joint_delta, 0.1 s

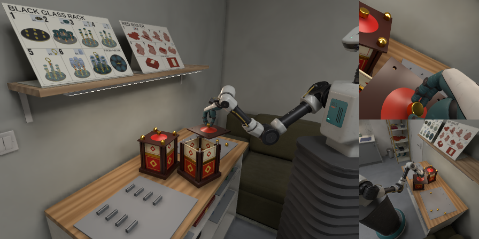R joints 43 1 91 -30 -108 38, 550 -321 310, 0 0 -100, 57 -82 0, 18, tips 16 33 124, 24 65 125, 6 65 125, -10 43 56, -22 42 51. Torso joints 443. Base. Camera 790 782 724, -5 -94 -33, -100 6 0

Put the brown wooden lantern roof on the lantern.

R517451452458525521485t501518493i498491497m500491496r500500500l501500501 B500500500
